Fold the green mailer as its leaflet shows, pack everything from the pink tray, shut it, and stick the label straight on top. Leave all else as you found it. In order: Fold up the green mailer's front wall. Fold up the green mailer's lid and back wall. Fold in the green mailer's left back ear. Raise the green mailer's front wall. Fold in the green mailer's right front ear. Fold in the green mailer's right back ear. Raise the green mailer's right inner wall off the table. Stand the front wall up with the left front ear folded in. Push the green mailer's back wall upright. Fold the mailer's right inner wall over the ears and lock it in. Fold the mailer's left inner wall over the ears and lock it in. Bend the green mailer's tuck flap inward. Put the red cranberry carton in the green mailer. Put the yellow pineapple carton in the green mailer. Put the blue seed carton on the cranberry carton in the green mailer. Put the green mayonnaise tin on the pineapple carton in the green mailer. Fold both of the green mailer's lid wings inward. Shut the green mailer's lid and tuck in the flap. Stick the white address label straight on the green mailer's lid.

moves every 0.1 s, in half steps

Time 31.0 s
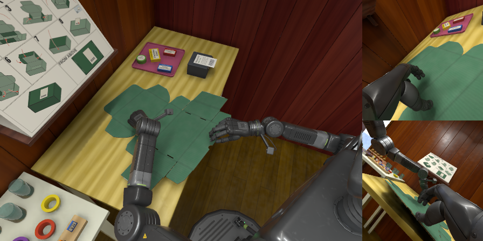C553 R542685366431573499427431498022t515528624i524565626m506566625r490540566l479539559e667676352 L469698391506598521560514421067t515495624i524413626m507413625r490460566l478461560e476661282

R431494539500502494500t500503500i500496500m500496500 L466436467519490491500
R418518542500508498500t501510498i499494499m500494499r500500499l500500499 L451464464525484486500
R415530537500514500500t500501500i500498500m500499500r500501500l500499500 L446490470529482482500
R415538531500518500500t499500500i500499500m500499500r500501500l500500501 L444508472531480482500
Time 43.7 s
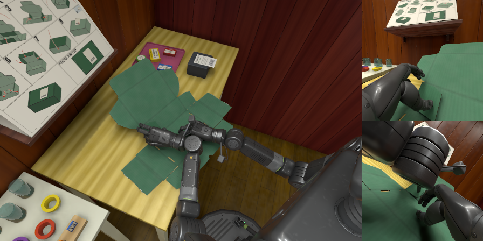C553 R512705379435573522431432523014t515532624i523562625m506562625r490540566l479539560e628699332 L474696384449558564583552519066t516494624i524413626m507413625r490460566l479461560e512688280

L498496496
Rt499481503 L500486480
L499474464t499500500
L494470453500504498500
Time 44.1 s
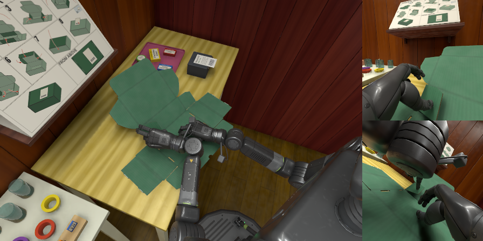C553 R512705379435573522431432523014t515532624i523562625m506562625r490540566l479539560e628699332 L475693380450558564584552519067t516495624i524413626m507413625r490460566l479461560e511690277

L486474453500508496500
L477480456500516494500t500499500e461508441
L471488460501520492500
L467496465503522490500e463504435
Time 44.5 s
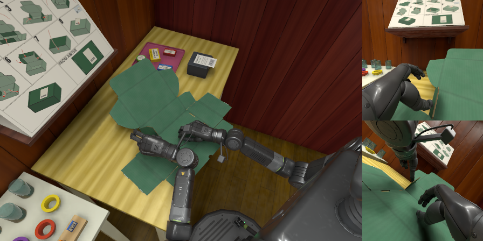C553 R512705379435573522430432523014t515532624i523562625m506562625r490540566l479539560e629699332 L470689370460560569588547509066t515494624i524413626m507413625r490460566l479461560e504692265

L466500469503522490500e469502439
L466502473501520492500
R502510498 L466502473496516496500
R508474495500496500500 L475492466486514499500
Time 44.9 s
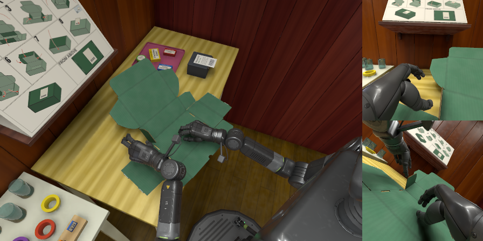C553 R512704379436574521430432523016t515531625i523562625m506562625r490540566l479539560e628699332 L464689364473563573590543497066t515494624i524413626m507413625r490460566l479461560e498691253

R521436490502492504500 L485474457474516504500
R549422488503490508500t500488501e551488518 L492462453467516507500
R575434488503490510500t500510499e583480521 L493458455465516509500
R595456487501492510500t501516498e614466525 L491456461465516509500
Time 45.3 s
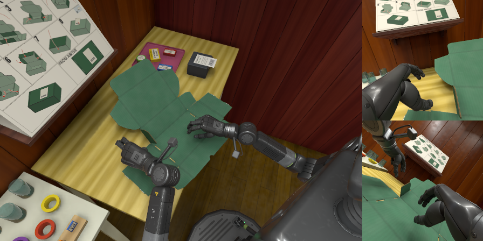C553 R520692377431570519432429518030t514517627i523562625m506562625r490540566l479539560e638697335 L462683356477575562587544479066t515494624i524413626m507413625r490460566l479461560e487685246

R603470488501492510500t501515498e634446533 L491456467465516507500
R607476490501490510500e643420541 L494470479478510504500
R599480492501490510500e636398551
R563488495e587424539
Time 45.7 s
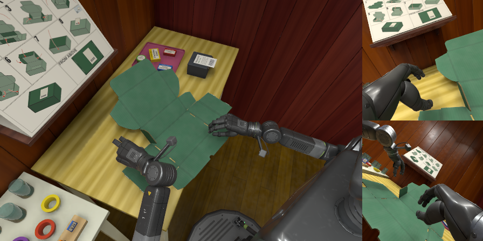C553 R544686374425565515437424512015t515531625i523562625m506562625r490540566l479539560e666682342 L461678350478583551584543466066t515494624i524413626m507413625r490460566l479461560e479679245

R524496498e535464519 L500500500500500500500
Re504496504 L498500500
hold
hold
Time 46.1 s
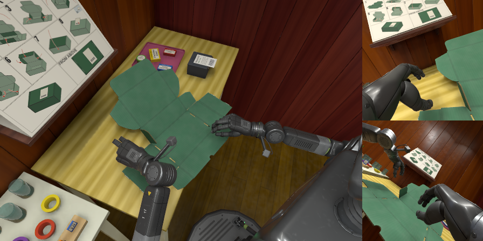C553 R544686374425564515437423513015t515532625i523562625m506562625r490540566l479539560e671678345 L461678350478583551584543466066t515494624i524413626m507413625r490460566l479461560e479679245

hold
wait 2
R502500500
hold
hold
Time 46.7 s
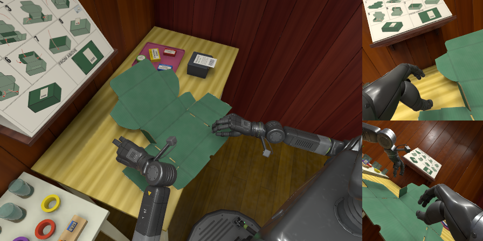C553 R545686374425564515437423513015t515532625i523562625m506562625r490540566l479539560e671677345 L461678350478583551584543466066t515494624i524413626m507413625r490460566l479461560e479679245

hold
B499496503
B498486513
B495472528
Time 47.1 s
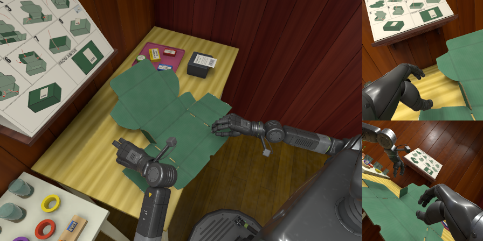C553 R544686374425565514436424512015t515532625i523562625m506562625r490540566l479539560e672677347 L461678349478583551584543467066t515494624i524413626m507413625r490460566l479461560e482679245

B493458541
B492448550
B492443555
B492444554
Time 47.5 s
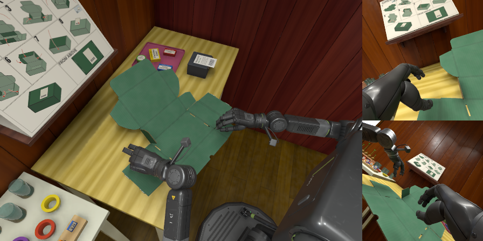C553 R550686380423564502436423502015t515532625i523562625m506562625r490540566l479539560e678676369 L472677343470583546588543480066t515494624i524413626m507413625r490460566l479461560e503679242

B493448550
R494498498 B494458541
B495471529
B498486514
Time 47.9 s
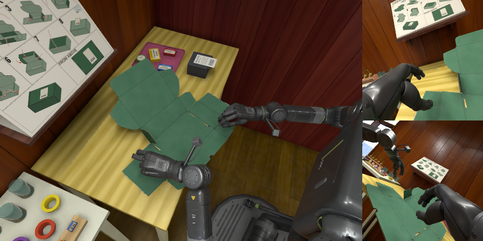C553 R553686384424564494436423495015t515532625i523562625m506562625r490540566l479539560e681678389 L479678339465583543590543489066t515494624i524413626m507413625r490460566l479461560e523679242

hold
hold
hold
hold
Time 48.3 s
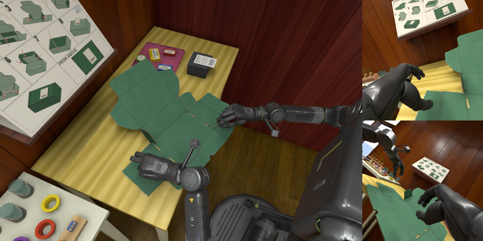C553 R551685383424564494436424495015t515532625i523562625m506562625r490540566l479539560e681678390 L477678338465583543590543490066t515494624i524413626m507413625r490460566l479461560e524679242

hold
hold
hold
hold
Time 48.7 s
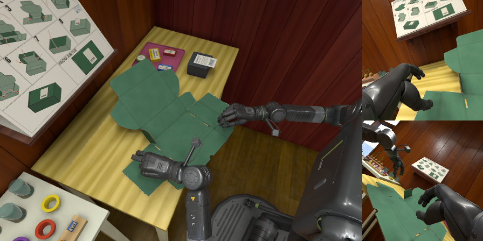C553 R552686384424564494436423495015t515532625i523562625m506562625r490540566l479539560e681677390 L478678339465583543590543490066t515494624i524413626m507413625r490460566l479461560e524679242

hold
Re501492510
Re500484520
Re500480524
